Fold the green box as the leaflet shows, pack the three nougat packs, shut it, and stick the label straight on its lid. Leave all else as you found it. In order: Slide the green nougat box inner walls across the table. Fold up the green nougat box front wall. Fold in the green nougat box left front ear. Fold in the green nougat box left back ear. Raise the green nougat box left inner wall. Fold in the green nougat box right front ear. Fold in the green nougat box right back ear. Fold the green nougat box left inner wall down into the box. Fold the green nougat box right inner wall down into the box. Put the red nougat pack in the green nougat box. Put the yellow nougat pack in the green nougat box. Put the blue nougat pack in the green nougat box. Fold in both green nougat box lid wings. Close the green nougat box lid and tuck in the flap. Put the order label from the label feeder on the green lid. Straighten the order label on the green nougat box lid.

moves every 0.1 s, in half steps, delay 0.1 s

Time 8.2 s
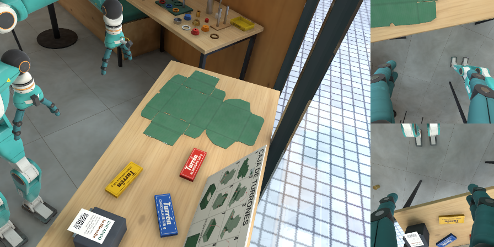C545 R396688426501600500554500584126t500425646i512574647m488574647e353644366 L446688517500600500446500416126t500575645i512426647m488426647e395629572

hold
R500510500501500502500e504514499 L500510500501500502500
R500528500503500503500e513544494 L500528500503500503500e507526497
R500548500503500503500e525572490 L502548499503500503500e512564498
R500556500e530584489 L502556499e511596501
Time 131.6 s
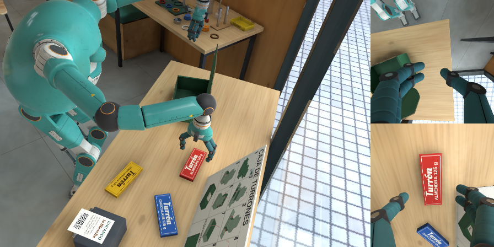C545 R532717432500600500592500461089t500446646i512552647m488552647e459668418 L529688590490599495553509584029t500524646i512478647m488477647e478650636

L497492503505536491500e492486506
L495490504507534489500e495490504
L496492501507534489500
L497500503503524495500
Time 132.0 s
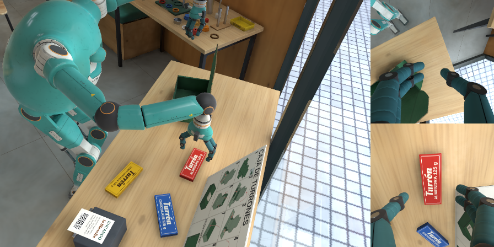C545 R532717432501600500592499461089t500446646i512552647m488552647e459667418 L528686591496600501574502568030t500524645i512477647m488477646e477646637

hold
hold
hold
hold
hold
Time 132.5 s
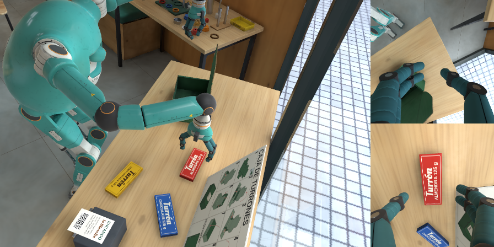C545 R532717432501600500592500461089t500446646i512552647m488552647e459667418 L528686591498600502579500562030t500524645i512477647m488477646e476646638

hold
hold
L500498500
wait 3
R501530502t500508500i500494500m500494500
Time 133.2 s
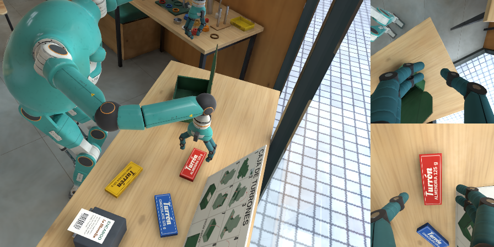C545 R532717432501600500592500461089t500446646i512552647m488552647e459667418 L528686591498600502578500562030t500524645i512477647m488477646e476646638

R501558502t500513500i500489500m500489500
R500566503i500488500m500489500
R501554502i500488500m500488500
R500546500t500503500i500488500m500488500
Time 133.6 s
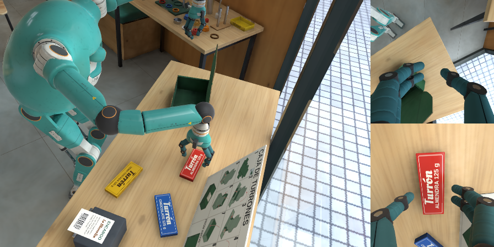C545 R532728432500600500592500461067t500458646i512542647m488542647e458672419 L528686591498600502578500562030t500524645i512477647m488477646e476646638

R500540500t500503500i500495500m500495500
R500522500t500504500i500495500m500495500
R500508500t500505500m500497500
Rt500505500
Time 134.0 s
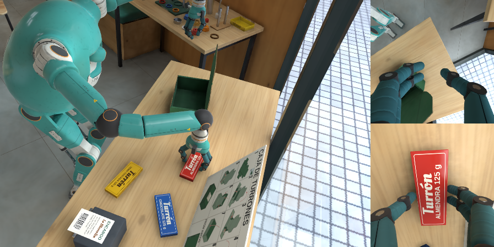C545 R532735432500600500592500461056t500461646i512534647m488535647e458676419 L528686591498600502578500562030t500524645i512477647m488477646e476646638

Rt500501500i500499500m500499500
Rt500511497i500491498m500492498
Rt500521494i500483496m500484496
Rt500525493i500480495m500480495
Rt500522494i500482496m500482496
R500490500t500519495i500483496m500483496
R500444500t500518496i500484497m500485497
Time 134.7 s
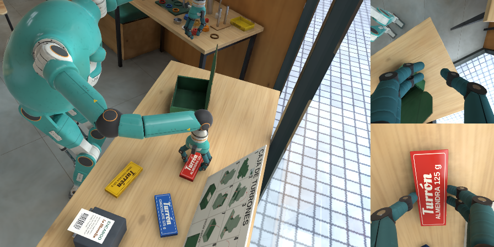C545 R532735432500600500592500461050t500465645i512532646m488532646e458676419 L528686591498600502578500562030t500524645i512477647m488477646e476646638

R497398505t500517496i500485497m500486497
R480386529500492500500t500516496i500486497 L498500501
R460406555500484500500t500515497m500487498
R443434579500476500500i500487498e485472478
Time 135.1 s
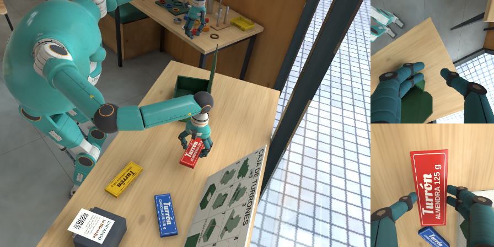C545 R529716436501600500594499465051t500465645i512532646m488532646e458669417 L528686591498600502578500562030t500524645i512477647m488477646e476646638

R433456595501472502500
R432470606500472503500
R448470614501476502500e515484516
R475486623501484502500e541482541
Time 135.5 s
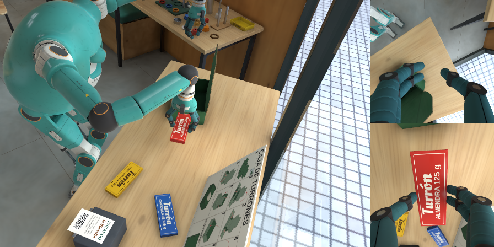C545 R516706457501600500599499484051t500465645i512532647m488532647e455665414 L528685591498600502578500562030t500524645i512477647m488477646e476647638

R505494627501492502500t500514497i500488497m500488497e560492565
R520502630m500489498e568506584
R524498629e563492591
R525498626e556478591
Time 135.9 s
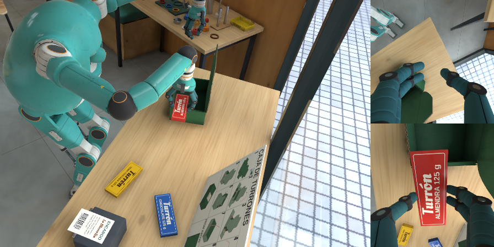C545 R517705484500600500599500489051t500464645i512532647m488532647e467663427 L528686591498600502578500562030t500524645i512477647m488477646e476646638

R523500625e551486598 Le497496500
R526504625e545496610
R531512619e534500609
R533548586
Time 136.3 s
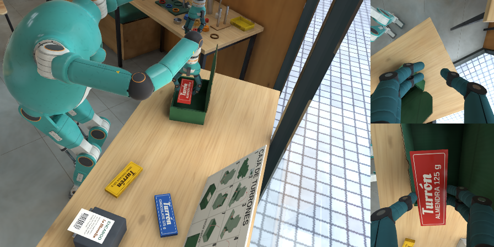C545 R523706511500600500599500489051t500464645i512532646m488532647e478660449 L528685591498600502578500562030t500524645i512477647m488477646e476645638

R533580548
R524590517
R513584503
R504570499
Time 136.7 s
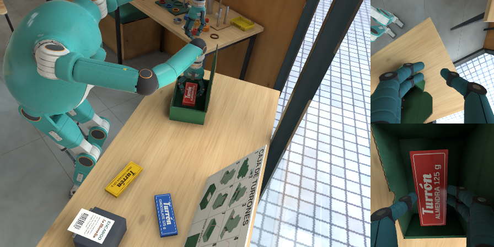C545 R528722521500600500599500489051t500464645i512532646m488532647e481667463 L528686591498600502578500562030t500524645i512477647m488477646e476645638

R502556499
R502542499
R502530499
R499516498
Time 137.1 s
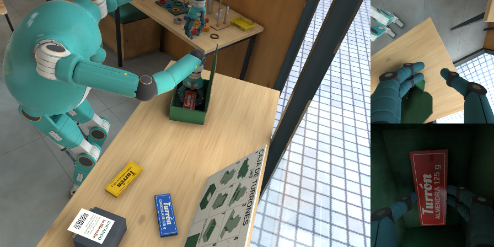C545 R529733521500600500599500489051t500464645i512532646m488532647e480674464 L528686591498600502578500562030t500524645i512477647m488477646e476645638

hold
Rt500515497m500488497
hold
Rt500511498i500491498m500491498
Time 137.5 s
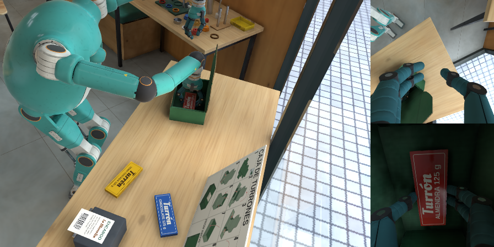C545 R529734521500600500599500489051t500464645i512532646m488532647e480675464 L528686591498600502578500562030t500524645i512477647m488477646e476645638

Rt500504500i500497500m500497500
R500496500t500499500i500501500m500501500
Rt500498500i500502500m500502500
R500486500t500497500i500503500m500503500
R497440500t500496500i500504500m500504500e505462493
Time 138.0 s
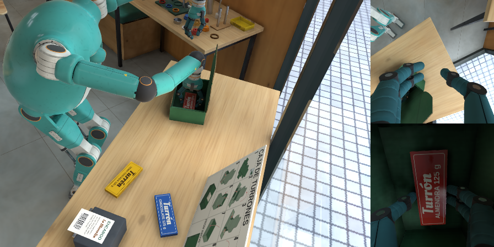C545 R529734521500600500599500489055t500462646i512534647m488534647e480675464 L528686591498600502578500562030t500524645i512477647m488477646e476645638

R491392495t500489500i500512500m500513500
R476376470t500485500i500517500m500517500
R461394445t500489500
R447430415500504500500t500494500
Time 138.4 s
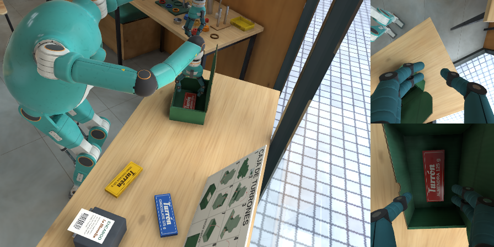C545 R525712517501600500599499489080t500450646i512547647m488547647e480665459 L528686591498600502578500562030t500524645i512477647m488477646e476645638

R436466392500508503500e460486386
R433494379500512503500e445496377
R435510378500514503500e433502379
R435520378500516503500e424504386
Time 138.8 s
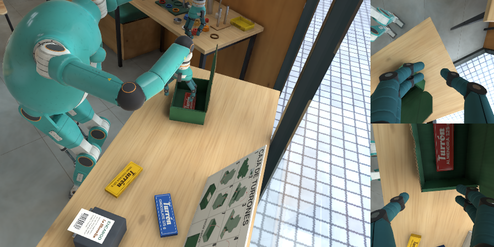C545 R512705494501600501599499483088t500447646i512552647m488552647e472661436 L528686591498600502578500562030t500524645i512477647m488477646e476645638

R436520379500516503500
R435518378498516501500
R435518378498514501500
R438518378500514503500
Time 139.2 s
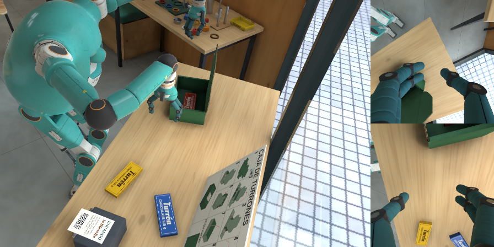C545 R498709468501600500596499472088t500447646i512552647m488552647e453661413 L528686591498600502578500562030t500524645i512477647m488477646e476645638

R436518379501516502500
R436516379500516500500
R436516379498514501500
R439516380498514501500
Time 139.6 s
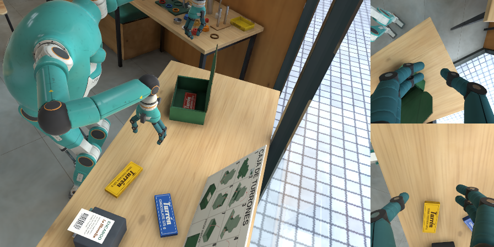C545 R484713441501600500592499461088t500447646i512552647m488552647e427653398 L528686591498600502578500562030t500524645i512477647m488477646e476645638

R439516380500514500500
R436516379500516500500
R440514387500514500500
R462508428500508500500
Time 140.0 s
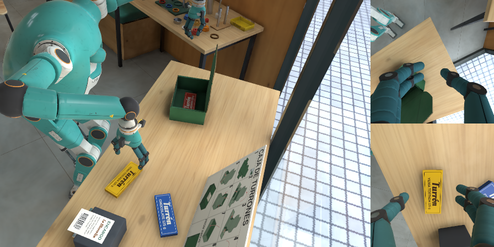C545 R471717415501600500587499451088t500447646i512552647m488552647e403637397 L528686591498600502578500562030t500524645i512477647m488477646e476645638

hold
hold
R501500502
R500504500t500506500i500496500m500496500
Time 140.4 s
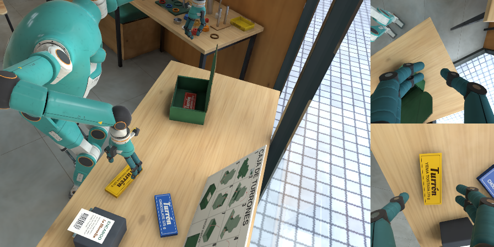C545 R468717410501600500586499449088t500447646i512552647m488552647e398632399 L528686591498600502578500562030t500524645i512477647m488477646e476646638

R501530502t500514500i500488500m500488500
R503556503
R502562506t500508500i500488500m500488500
R503554503i500488500m500488500
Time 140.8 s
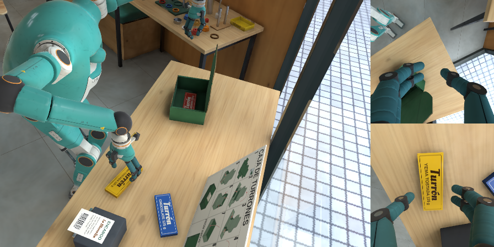C545 R468725410500600500586500449066t500459646i512542647m488542647e400635398 L528686591498600502578500562030t500524645i512477647m488477646e476645638

R501548502t500502500i500495500m500495500
R500540500t500504500i500495500m500495500
R500522500t500505500i500497500m500497500
Rt500505500
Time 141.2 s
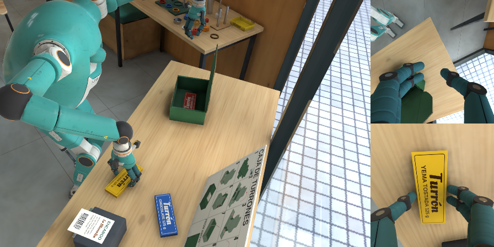C545 R468735410501600500586500449055t500462646i512534647m488534647e404640397 L528686591498600502578500562030t500524645i512477647m488477646e476645638

Rt500505499i500496499m500496499
Rt500515496i500488497m500488497
Rt500524493i500481495m500481495
R500500500
Rt500522494i500482496m500482496
Rt500520495i500484497m500484497
R500490500t500518496i500485497m500485497
R500442500t500517496i500486497m500486497
R507394505t500516496
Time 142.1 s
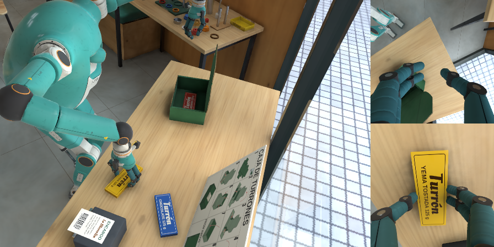C545 R468735410501600500586499449051t500465645i512533646m488532646e404640397 L528686591498600502578500562030t500524645i512477647m488477646e476645638

R529390533500492500500t500516497i500487498
R554416564500484500500m500487498
R577450587500478503500
R588472596500476503500e609580492
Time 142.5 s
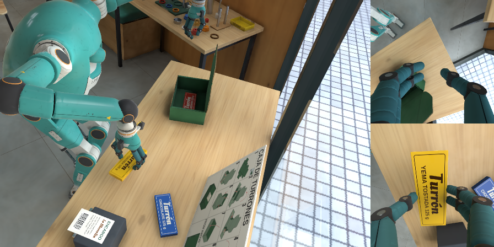C545 R474714417501600500589499454051t500465645i512533646m488532646e404637397 L527686591498600502578500562030t500524645i512477647m488477646e476645638

R591482601500476500500e624572511
R591480604499476498500e629560530
R588484603500474500500t500515497i500488498m500488498e625552543
R588482603502474499500t500514497
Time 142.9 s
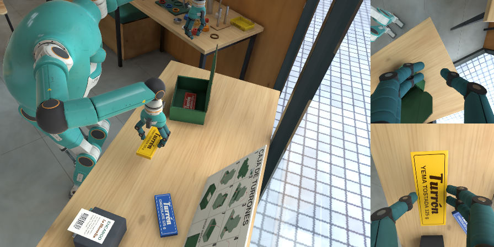C545 R493709438500600500596500471051t500465645i512533647m488532647e430653399 L528686591498600502578500562030t500524645i512477647m488477646e476645638

R584484607500478500500
R572488614500482500500
R553492624
R536496630500496497500
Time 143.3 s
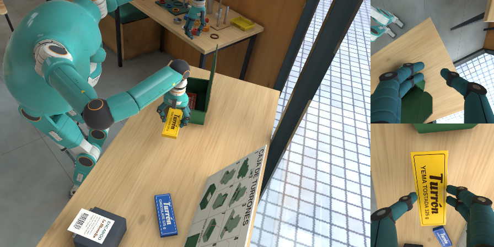C545 R511705462500600500599500487051t500465645i512533647m488532647e455660414 L528686591498600502578500562030t500524645i512477647m488477646e476645638

R528500634e571502589
R525500634
R525498634500500500500
R527500632
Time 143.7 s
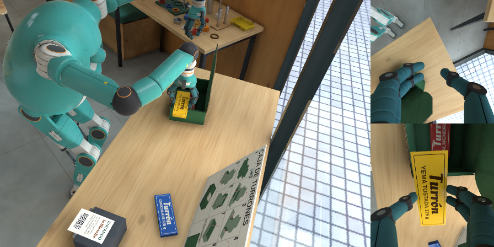C545 R518705490500600500599500489051t500465645i512533647m488532647e471662434 L528686591498600502578500562030t500524645i512477647m488477646e476646638

R532516626
R538536611
R534566571
R527588527e502536534
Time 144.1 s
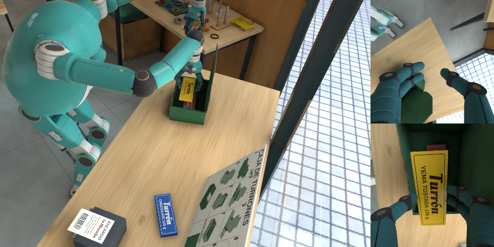C545 R525709517500600500599500489051t500465645i512533647m488532647e480663459 L528686591498600502578500562030t500524645i512477647m488477646e476646638

R515586503e496536508
R507568499
R502552499
R502532499
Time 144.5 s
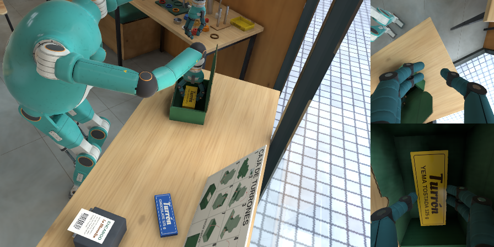C545 R529726521500600500599500489051t500465645i512533647m488532647e481671464 L528686591498600502579500562030t500524645i512477647m488477646e476645638

R500516497
hold
R500500500
hold
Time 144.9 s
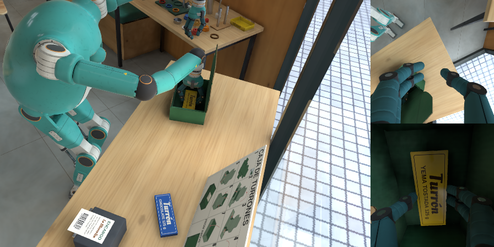C545 R529730521500600500599500489051t500465645i512532647m488532647e480673464 L528686591498600502578500562030t500524645i512477647m488477646e476645638

Rt500510498i500492498m500492498
Rt500503500i500497500m500497500
R500498500t500499500i500501500m500501500
R498496501t500498500i500502500m500502500
R498486501t500497500i500503500m500503500
R496444498t500496500i500504500m500504500
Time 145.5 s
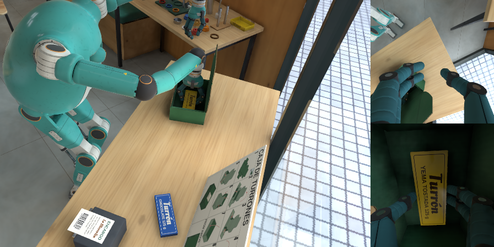C545 R529730521500600500599500489055t500462646i512534647m488534647e480673464 L528686591498600502578500562030t500524645i512477647m488477646e476645638

R490400490t500489500i500512500m500513500
R474392464t500486500i500517500m500517500
R460410437e487456426
R459442407501498502500e475470402
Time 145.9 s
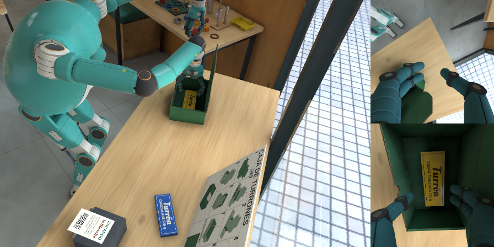C545 R526713518501600500599499489074t500453646i512544647m488545647e480666459 L528686591498600502578500562030t500524645i512477647m488477646e476645638

R465470387500494503500
R476498378500492503500
R485508376498492501500
R487514372498492501500
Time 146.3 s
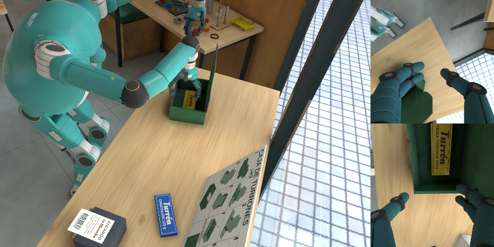C545 R519705495501600501600499493088t500447646i512552647m488552647e473662437 L528686591498600502578500562030t500524645i512477647m488477646e476645638

R488514374500492500500
R488514374500492500500
R488514374498490501500e435490432
R489512375498490501500e437486440
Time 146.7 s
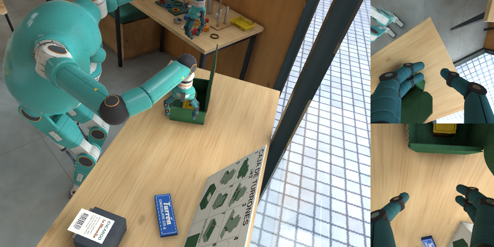C545 R516708468501600500600499499088t500447646i512552647m488552647e460663419 L528686591498600502578500562030t500524645i512477647m488477646e476645638

R489512375500492500500e437488448
R488514374500492500500e441492455
R490512372500492500500e444488463
R488516374498492501500
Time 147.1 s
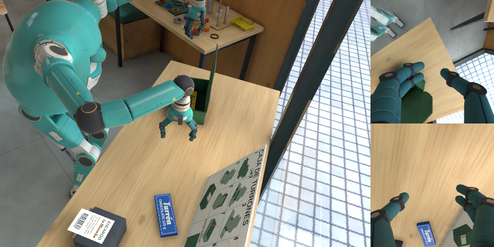C545 R513710441501600500600499506088t500447646i512552647m488552647e446660407 L528685591498600502578500562030t500524645i512477647m488477646e476645638

R488514374498492501500
R488512374500490500500
R488512374500490500500
R488512374499492498500
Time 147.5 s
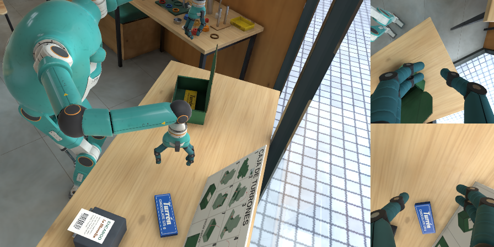C545 R511714413500600501599500512088t500447646i512552647m488552647e437659402 L528686591498600502578500562030t500524645i512477647m488477646e476645638

R489514375497492500500
R488512374497490500500
R488514384500490500500
R492508427
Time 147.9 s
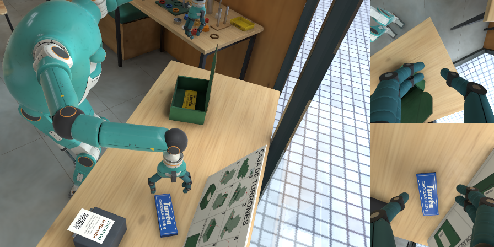C545 R508716386500600500598500519088t500447646i512552647m488552647e435660401 L528686591498600502578500562030t500524645i512477647m488477646e476645638

hold
R502498499497500500500
hold
R501506502t500506500i500496500m500497500
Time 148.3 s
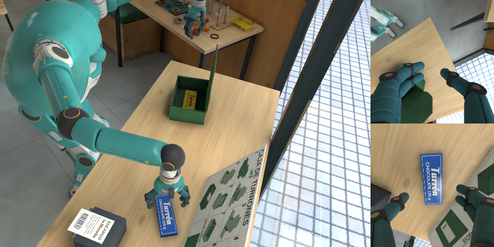C545 R507717376501600501598499521088t500447646i512552647m488552647e437661402 L528686591498600502578500562030t500524645i512477647m488477646e476645638

R501530504t500514500i500489500m500489500e499504498
R499554506i500489500m500489500
R501560504t500508500i500489500m500489500
R500554503i500488500m500488500
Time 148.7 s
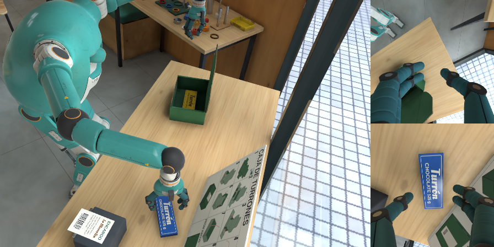C545 R507723377500600500598500521070t500458646i512544647m488544647e436662401 L528686591498600502578500562030t500524645i512477647m488477646e476646638

R498548501t500502500i500490500m500490500
R500540500t500504500i500495500m500495500
R500524500t500505500i500497500m500497500
Rt500505500i500499500m500499500
